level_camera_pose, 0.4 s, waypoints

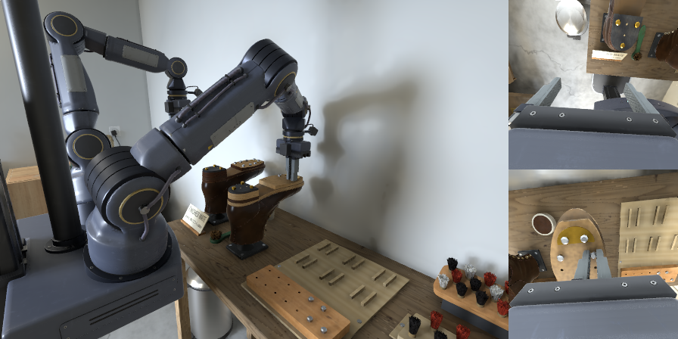R 124 258 847, 0 100 0, 62 0 -78, 10. L -270 133 977, 0 100 0, 63 0 -78, 110. Base. Camera 473, 0 27 96, 100 0 0
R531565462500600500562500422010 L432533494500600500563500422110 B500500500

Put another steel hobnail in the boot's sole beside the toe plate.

R531565462500600500562500422021
